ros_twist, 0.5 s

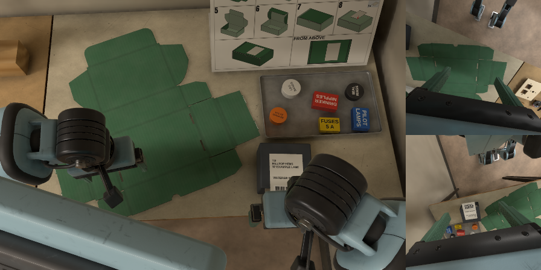R 297 -313 314, 0 0 -100, 0 100 0, 110. L 415 -2 210, 1 -2 -100, -15 99 -2, 100. Base. Camera 213 -177 978, 33 0 -94, -4 -100 -1

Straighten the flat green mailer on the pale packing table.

right_twist: {linear: {x: 0.000, y: 0.000, z: 0.000}, angular: {x: 0.00, y: 0.00, z: 0.00}}
right_gripper: {position: 0.110}
left_twist: {linear: {x: 0.115, y: 0.084, z: -0.183}, angular: {x: -0.05, y: 0.00, z: 0.33}}
left_gripper: {position: 0.100}
cmd_vel: {linear: {x: 0.000, y: 0.000}, angular: {z: 0.000}}
